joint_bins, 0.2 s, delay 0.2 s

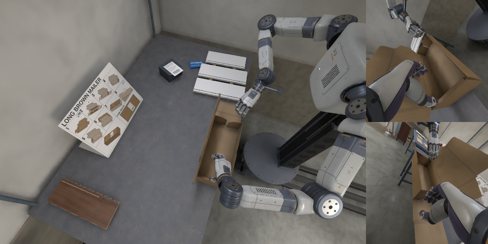R joints 66 33 -104 122 17 -43 59, 389 54 87, 10 20 -98, 52 83 22, 30, tips 15 24 124, 21 69 125, 4 70 125, -12 70 122, -28 72 110. L joints 20 53 -7 78 100 -87 -114, 519 414 117, 42 -16 -90, 21 97 -8, 79, tips 15 0 124, 21 -94 125, 4 -94 125, -13 -94 122, -28 -94 107. Torso joints 749. Base. Camera 610 689 982, 10 -49 -86, -98 -20 0

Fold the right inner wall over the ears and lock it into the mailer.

128 128 128 128 128 128 128 80 128 128 128 128 128 128 128 128 128 128 128 128 128 128 128 130 122 115 145 115 133 154 212 128 128 128 128 128 128 128 128 128 128 128 128 128 128 128 129 128 128 128
